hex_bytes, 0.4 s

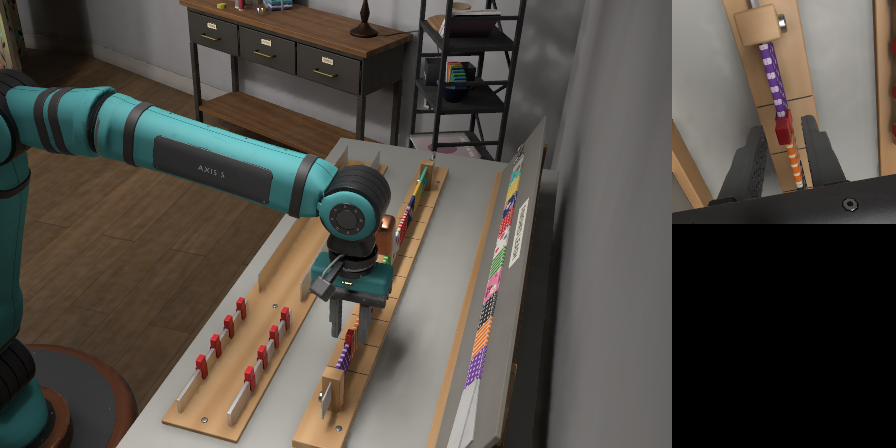R 38 710 834, 0 100 0, -96 0 30, 30. Camera 799, 1 53 85, 100 -2 0

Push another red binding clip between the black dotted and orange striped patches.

93EB686BA800800800B9E
